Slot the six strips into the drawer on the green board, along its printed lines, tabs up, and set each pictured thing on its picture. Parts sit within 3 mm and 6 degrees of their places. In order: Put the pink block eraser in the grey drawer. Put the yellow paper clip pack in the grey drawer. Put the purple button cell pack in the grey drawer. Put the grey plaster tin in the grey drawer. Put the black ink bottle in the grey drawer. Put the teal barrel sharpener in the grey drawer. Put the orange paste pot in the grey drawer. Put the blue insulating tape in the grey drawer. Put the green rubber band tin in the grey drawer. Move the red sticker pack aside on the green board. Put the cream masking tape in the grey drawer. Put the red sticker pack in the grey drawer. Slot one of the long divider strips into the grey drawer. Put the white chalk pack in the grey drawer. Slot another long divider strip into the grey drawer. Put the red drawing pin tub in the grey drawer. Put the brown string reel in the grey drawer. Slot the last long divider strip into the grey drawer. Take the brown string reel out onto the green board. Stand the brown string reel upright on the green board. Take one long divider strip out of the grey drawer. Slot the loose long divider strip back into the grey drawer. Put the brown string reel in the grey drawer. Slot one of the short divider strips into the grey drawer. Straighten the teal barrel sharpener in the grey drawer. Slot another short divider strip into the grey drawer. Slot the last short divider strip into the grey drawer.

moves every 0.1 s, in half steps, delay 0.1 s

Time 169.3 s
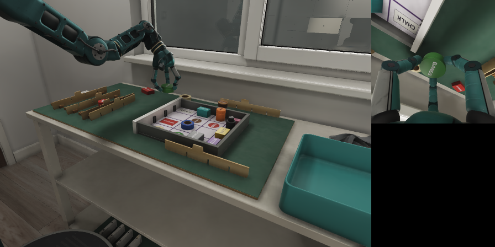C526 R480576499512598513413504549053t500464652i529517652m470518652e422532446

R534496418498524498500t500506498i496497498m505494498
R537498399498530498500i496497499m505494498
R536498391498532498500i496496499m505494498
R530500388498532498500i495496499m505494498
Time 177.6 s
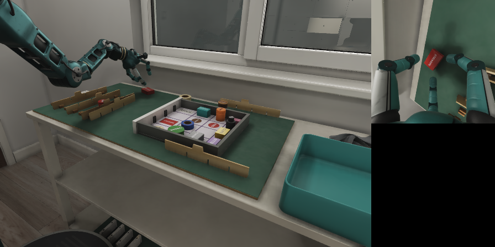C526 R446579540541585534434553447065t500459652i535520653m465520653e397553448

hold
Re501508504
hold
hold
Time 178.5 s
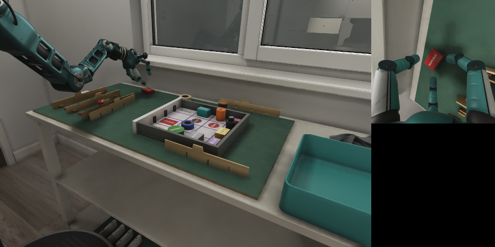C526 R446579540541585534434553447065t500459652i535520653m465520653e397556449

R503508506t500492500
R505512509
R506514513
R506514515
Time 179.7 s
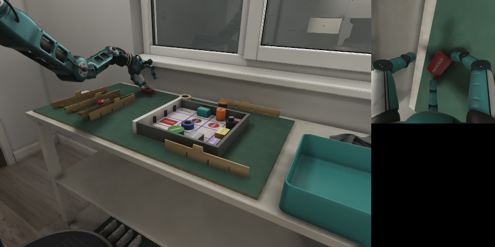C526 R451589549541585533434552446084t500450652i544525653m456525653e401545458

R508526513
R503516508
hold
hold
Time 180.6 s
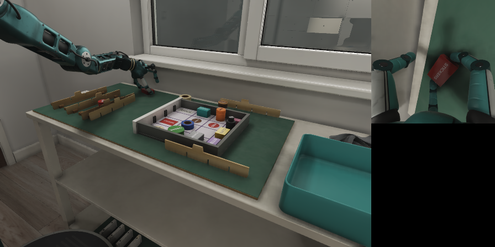C526 R452594552541585533434553446078t500450652i540523653m460523653e402541460

Ri494496499m506496499
Ri493496499m507496499
Ri493496499m507496499
Ri493496499m507496499
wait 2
R500496498
R499490496
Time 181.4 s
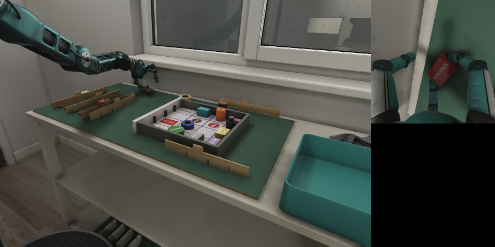C526 R452593552541585533434553446076t500450652i538522653m462522653e402541460

R495480491
R489470483502500498500
R482462472
R476458461500500500500
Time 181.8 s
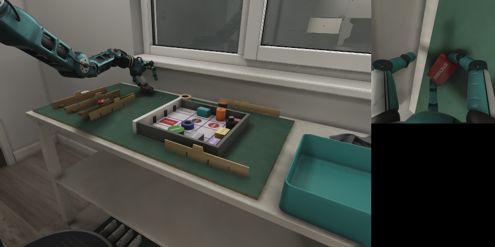C526 R450588548541584534435554447076t500450652i538522653m462522653e400548455

R473454454500498502500
R473452454503498506500
R485452468509496519500
R496454486517492532500
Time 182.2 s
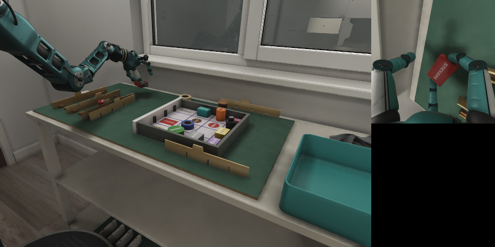C526 R445578540536586537433551447076t500450652i538522653m462522653e398556447

R506466497517490532500
R504482499511492523500
R502492502506496511500
hold
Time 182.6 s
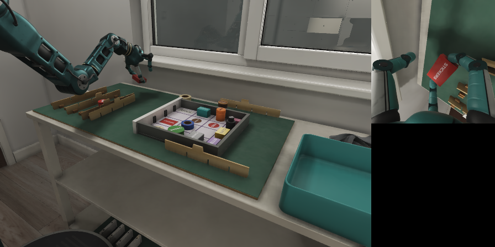C526 R445574540519587546428544447076t500450652i538522653m462522653e402557446

hold
hold
hold
R500502500
R500502500e499494496
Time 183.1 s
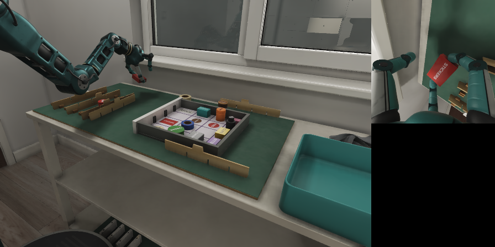C526 R445574540519586547427544447076t500450652i538522653m462522653e402557446

Re499488494
Re499482492
Re499480492
R500502498e497476490
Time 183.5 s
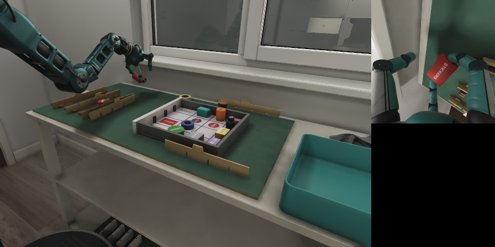C526 R445574540519586546428544447076t500450652i538522653m462522653e402553445

Re497472490
Re497468490
Re497466490
Re497464492
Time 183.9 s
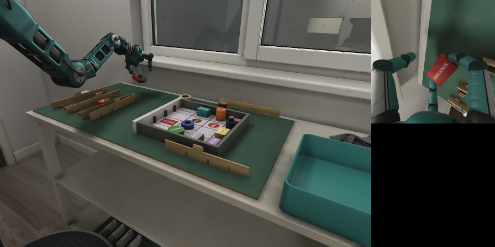C526 R445574540519586546428544447076t500450652i538522653m462522653e401547443

Re499462492
Re499460494
Re499460494
Re499462496
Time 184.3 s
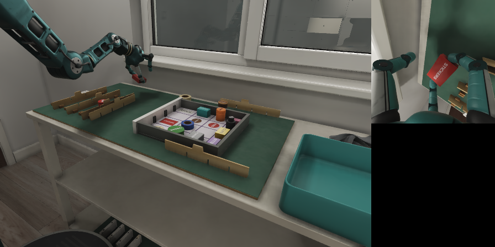C526 R445574540519587546427544447076t500450652i538522653m462522653e401539441

Re500466498
R500498500e500470498
Re500476498
Re500480500
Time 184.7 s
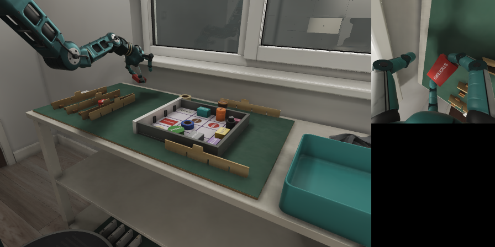C526 R445574540519586546428544447076t500450652i538522653m462522653e401533441

hold
hold
hold
R504498489
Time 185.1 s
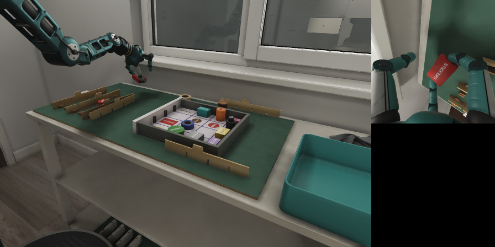C526 R445574540519586546428544447076t500450652i538522653m462522653e401531441

R510498472500502498500
R524500442497504492500
R532498416494504489500
R533500398492504487500
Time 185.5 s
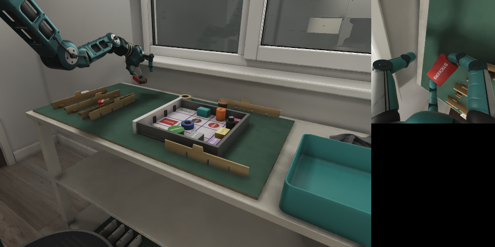C526 R448574532523586545428546448076t500450652i538522653m462522653e400537433

R532502392492504485500
R528506391492504485500
R524508391492504485500
R518512392490506487500
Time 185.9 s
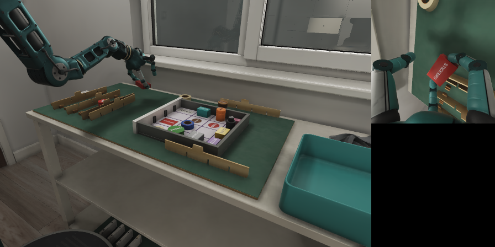C526 R455574510533586540432550447076t500450652i538522653m462522653e396545416

R511518401490506487500
R507518428493504491500
R504516459495502495500
R502508486
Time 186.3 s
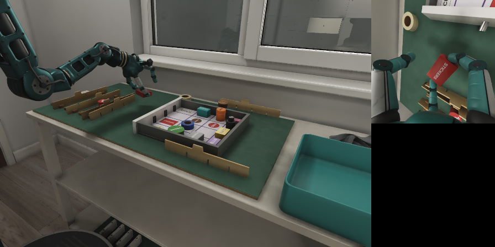C526 R458578492540585534434553447076t500450652i538522653m462522653e392548405

hold
hold
hold
R500506498
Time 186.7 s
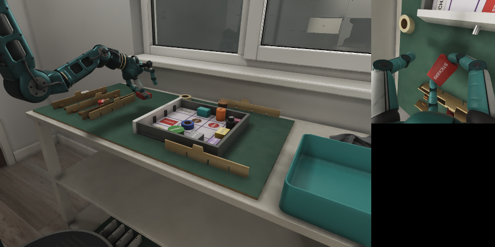C526 R458579491541585533434553446076t500450652i538522653m462522653e392548405

R502516498
R504532497498500500500
R504542499
R504546499
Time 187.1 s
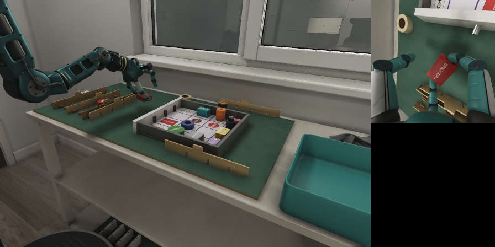C526 R458584491541585533434552446076t500450652i538522653m462522653e392548404

R502544500
R500538498
R500530498
R500520500
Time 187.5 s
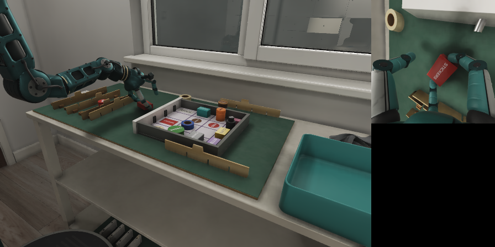C526 R458592491541585533434552446076t500450652i538522653m462522653e392548404

R500512500
hold
hold
hold
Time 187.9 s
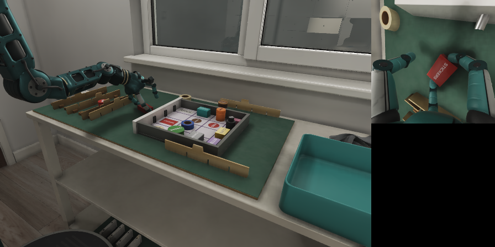C526 R458594491541585533434552446077t500450652i539522653m461523653e392548404

Ri497498500m502499500
Ri499500500m500500501
Rt500499500i501500500m499500500
Rt500498500i501501500m499501500
Rt500499500
Rt500502500
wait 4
R500498500
R500494500
R500482500
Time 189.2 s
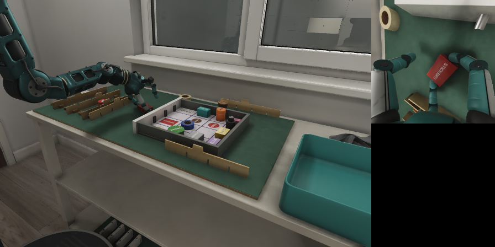C526 R458594490540585533434552446078t500451652i540523653m460523653e392548404

R500464500
R502446502
R505428503i502501500m498501500
R522432511493504509500i503502499m497502499
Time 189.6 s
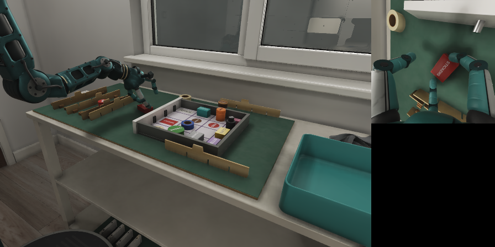C526 R459585491541585533434552446078t500451652i540523653m460523653e392548405

R548452523483510523500
R568470532478512532500
R574472533477514534500
R571470528479514534500
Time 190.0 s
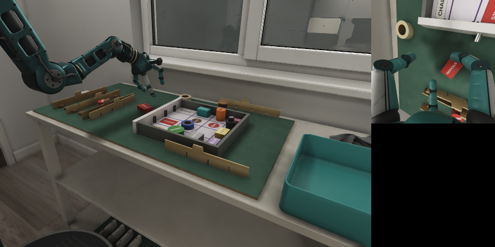C526 R470576496526595518422531446082t500451652i543525652m457525652e406541422

R568466524480512531500
R562472521482512529500
R555480518483510525500
R543488514489508518500
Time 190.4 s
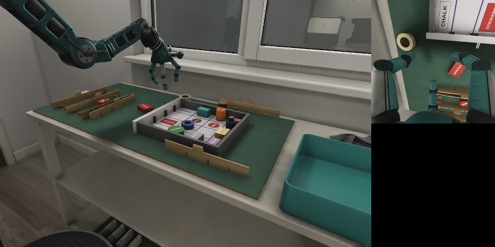C526 R481571500508600505414509450082t500451652i543525652m457525652e423524438

R527494508494506511500
R513498504497504507500
hold
hold
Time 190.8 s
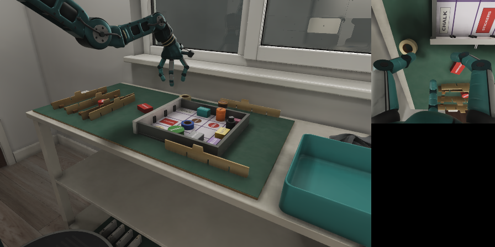C526 R486570501500600500412500453082t500451652i543525652m457525652e428517442

hold
hold
hold
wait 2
R500498500e500510500
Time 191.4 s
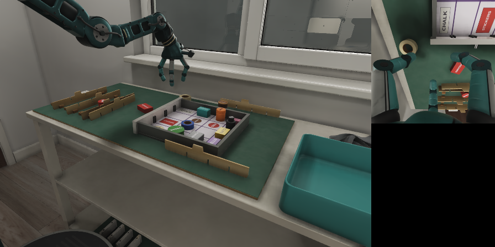C526 R486570501500600500412500453082t500451652i543525652m457525652e428517442

Re500516500
Re500518502
Re502518502
Re502520502
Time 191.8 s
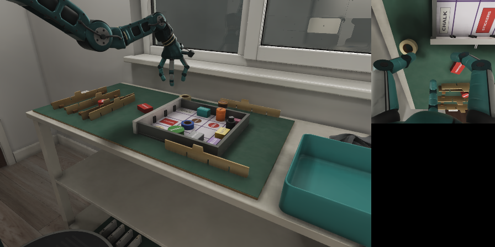C526 R486569501500600500412500453082t500451652i543525652m457525652e428520443

Re502524502
Re503524504
Re503528504
R500498500e505528505
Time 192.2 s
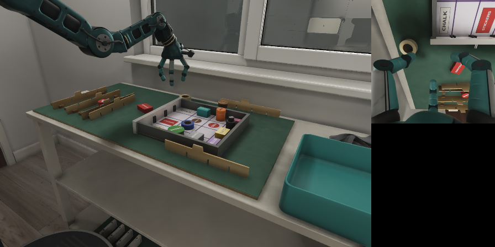C526 R486569501500600500412500453082t500451652i543525652m457525652e429526443

Re505528505
Re505528507
Re507530507
Re507530509
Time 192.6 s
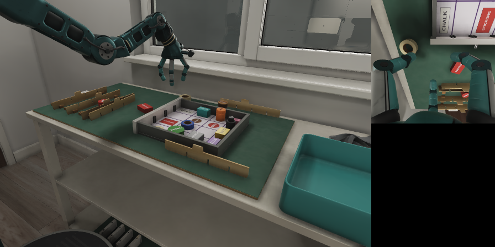C526 R486569501500600500412500453082t500451652i543525652m457525652e430532444

Re507528509
Re507526509
Re507526509
Re507526509
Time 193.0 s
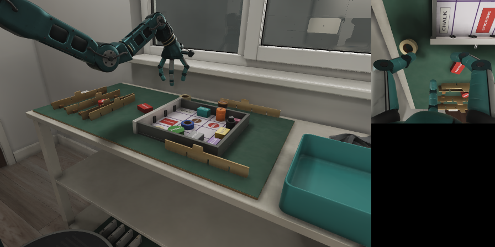C526 R486569501500600500412500453082t500451652i543525652m457525652e431538446

Re507524509
Re507524509
Re507522509
Re507522509
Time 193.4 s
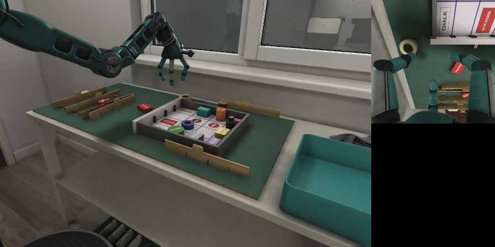C526 R486569501500600500412500453082t500451652i543525652m457525652e433543448

Re507520509
Re507520509
Re507520509
Re507520509
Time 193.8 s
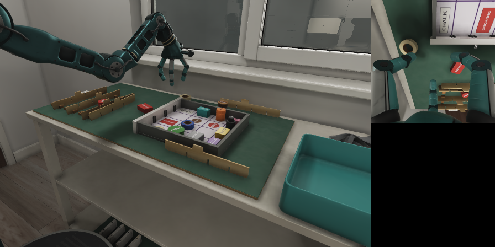C526 R486569501500600500412500453082t500451652i543525652m457525652e434547450

Re507518509
Re507516509
Re507516509
R500502500e507514507
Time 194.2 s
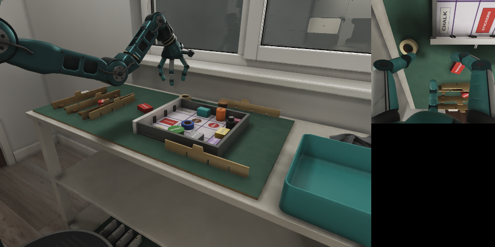C526 R486569501500600500412500453082t500451652i543525652m457525652e436550452

Re505512505
Re505508505
Re503508504
Re503508504
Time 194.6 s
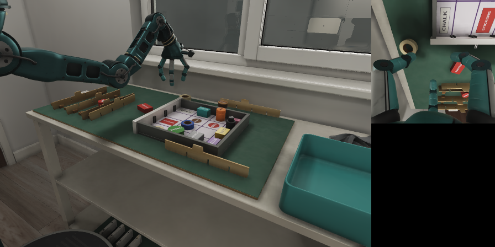C526 R486569501500600500412500453082t500451652i543525652m457525652e437552453

hold
R500502500e502506502
hold
hold
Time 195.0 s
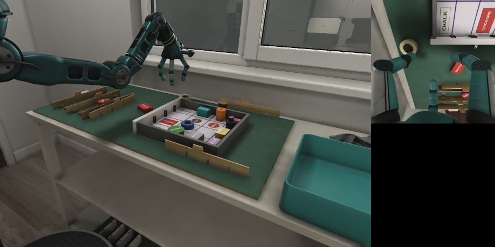C526 R486570501500600500412500453082t500451652i543525652m457525652e437553453

hold
hold
R507508507502498498500t500502500i499499500m501499500
R517518516505498495500t500505500i496498500m504498500
R528542528509500495500t500505500
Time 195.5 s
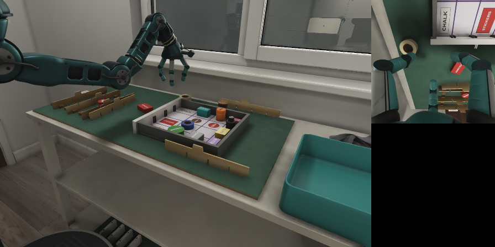C526 R487571503501600502412502452079t500453652i542524652m458524652e437554453

R536560537511500494500t500505500i496498500m504498500
R531552534509500495500t500504500i496498500m504498500
R524530525507500495500t500502500
R512510512505500495500t500506499i492495499m508495499
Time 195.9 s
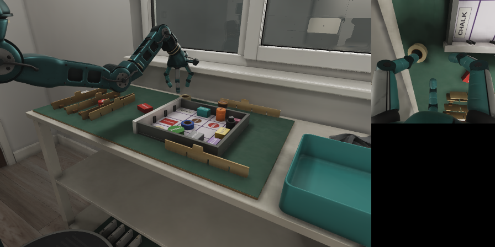C526 R493580509504600507412507452070t500458652i538522652m462522652e437555452

Rt500501500i499500500m501500500
Ri500500501m500500501
Ri502501501m498501501
R500502502
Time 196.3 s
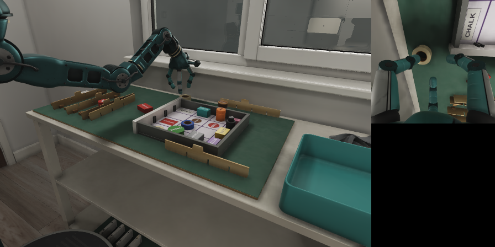C526 R494581510506599509413509452065t500459652i536521653m464521653e437556452

R503508508t500499500
R506516513
R514528524
R519536534500502502500
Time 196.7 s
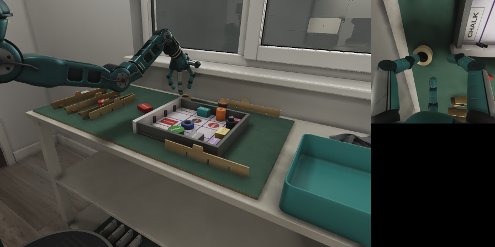C526 R495583511506599509413509452066t500459652i536521653m464521653e437554453

R522540537
R521540531
R513538518
R505534507
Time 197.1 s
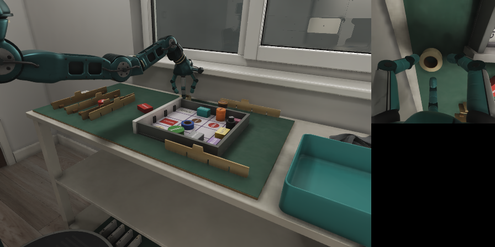C526 R499591518505600508412508453066t500459652i536521653m464521653e439544455

R502526502
R500516502
R500506500
R500502500
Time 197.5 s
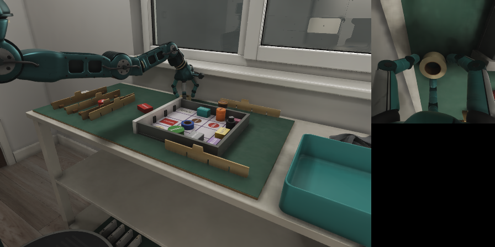C526 R499596519505600509412508453066t500459652i536521653m464521653e438545455

hold
hold
Rt500503500i497498500m503498500
Rt500508500i495497500m505497500
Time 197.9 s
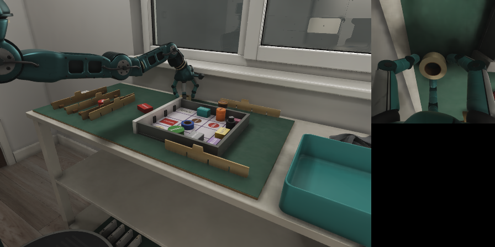C526 R499596519505599509412509453065t500459652i535520653m465520653e439545455

Rt500510500
Rt500505500i495497500m505497500
Rt500504500i495497500m505497500
Ri497498499m503498499
Rt500505498i493496497m507496497
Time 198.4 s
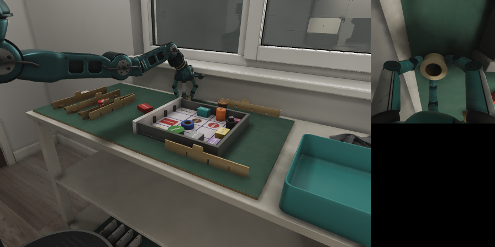C526 R499596519505599509412509453052t500467653i531518653m470518653e439545455

Rt500506498
hold
R500494500
R500486498
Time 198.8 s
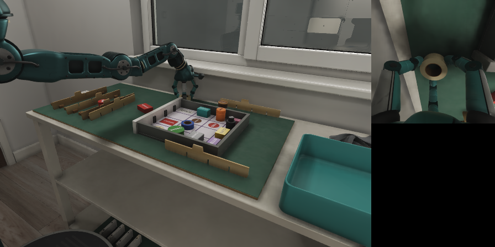C526 R499596519505599509412509453051t500468652i530517652m470517652e439545455

R499472496
R497462490
R489452477
R478450463
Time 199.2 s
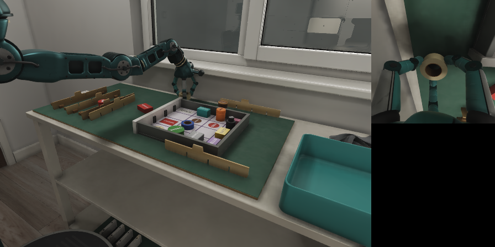C526 R499590517505599509412509453051t500468652i530517652m470517652e438548454

R476448445498512502500
R480448432495526505500
R488460419491546509500
R495478416490558512500
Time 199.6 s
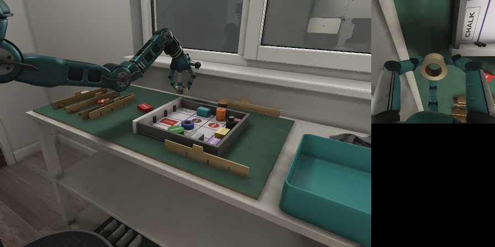C526 R495579506505600507407507464051t500468652i530517652m470517652e438556452

R500490431489552510500
R499496456491536505500
R499496480494518503500
hold
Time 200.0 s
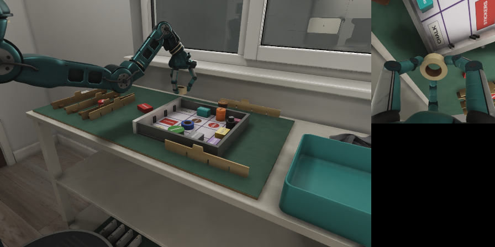C526 R494577493501600501400501494051t500468652i530517652m470517652e439556451

hold
hold
R500500500
R500502500
Re500500498
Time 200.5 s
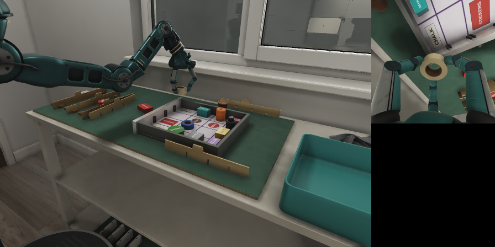C526 R494577493500600500400500495051t500468652i530517652m470517652e439555451

Re497498496
Re497496496
Re497494496
Re497494494
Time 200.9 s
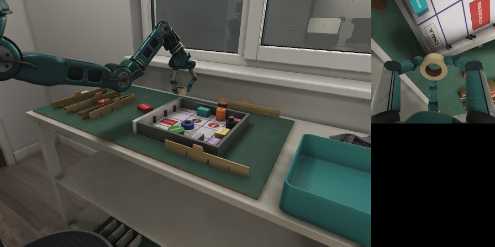C526 R494577493500600500400500495051t500468652i530517652m470517652e439554450

Re495492495
Re495490493
Re495488493
Re493486493
